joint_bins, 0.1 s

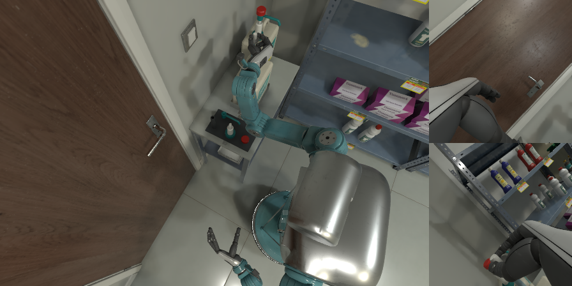R joints 72 12 1 113 -80 -99 99, 486 -507 484, 57 -81 -8, -82 -58 -2, 2, tips 16 35 124, 17 60 125, 7 44 63. L joints -25 47 -14 129 38 24 73, 377 161 121, 36 -93 7, -92 -36 -12, 96, tips 15 12 123, 21 -106 124, 4 -106 125. Torso joints 162. Base. Camera 362 143 1131, 18 -31 -93, -94 -35 -6

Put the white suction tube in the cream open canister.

114 127 130 133 128 129 137 1 128 128 128 128 128 128 128 128 128 128 128 128 128 128 128 128 255 128 128 128 128 128 128 128 128 128 128 128 128 128
